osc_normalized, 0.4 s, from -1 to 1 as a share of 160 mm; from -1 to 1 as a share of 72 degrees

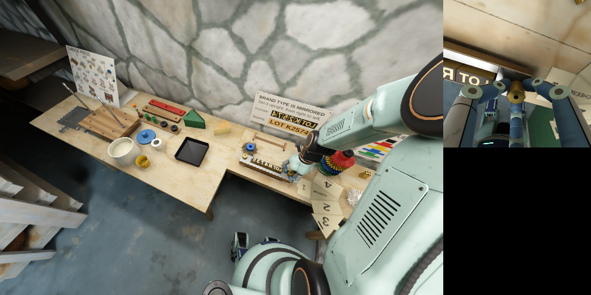R 360 -53 71, 0 0 -100, -44 -90 0, 21, tips 0 -19 147, 15 8 146, -18 8 146. Base. Camera 41 222 717, 53 9 -84, 16 -99 0

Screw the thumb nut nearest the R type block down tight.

[-0.001, 0.003, 0.000, 0.002, 0.000, -0.196, 0.61, 0.000, -0.099, 0.031, 0.104, 0.045, 0.039, -0.084, 0.069, 0.037, 0.000, 0.000, 0.000]
